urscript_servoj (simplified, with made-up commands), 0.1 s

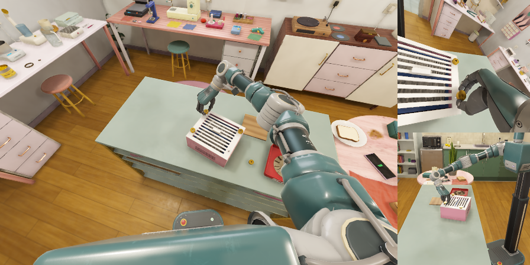R joints 68 20 -73 40 107 -83 -100, 618 -89 151, 1 0 -100, -39 92 0, 20, tips 15 27 124, 24 62 125, 6 62 125, -10 42 60, -22 41 54. Torso joints 832. Base. Head -5 58. Camera 124 -9 738, 53 -4 -85, -9 -100 0
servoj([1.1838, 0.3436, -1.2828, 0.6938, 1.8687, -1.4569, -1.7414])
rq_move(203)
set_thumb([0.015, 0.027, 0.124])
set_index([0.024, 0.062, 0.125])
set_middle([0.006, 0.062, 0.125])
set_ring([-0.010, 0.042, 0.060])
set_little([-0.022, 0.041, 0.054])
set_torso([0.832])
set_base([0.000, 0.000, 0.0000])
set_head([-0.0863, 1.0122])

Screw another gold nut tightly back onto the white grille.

servoj([1.1709, 0.3250, -1.2795, 0.6585, 1.8621, -1.4496, -1.7657])
rq_move(241)
set_thumb([0.015, 0.032, 0.123])
set_index([0.023, 0.061, 0.124])
set_middle([0.006, 0.059, 0.124])
set_ring([-0.010, 0.042, 0.059])
set_little([-0.021, 0.041, 0.055])
set_base([0.000, 0.000, 0.0001])
set_head([-0.0840, 1.0094])
